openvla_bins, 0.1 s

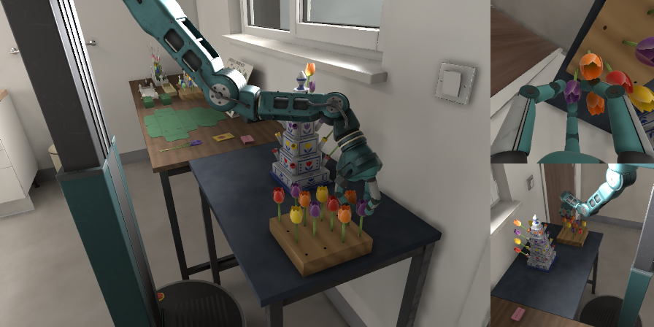R 284 100 780, 24 87 43, -34 -33 88, 27, tips 0 -20 153, 19 11 153, -20 11 153. Base. Camera 608, -7 -88 -46

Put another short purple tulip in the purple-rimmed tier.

128 123 125 128 128 128 20 128 128 128 128 128 128 128 128 128 128 128 128
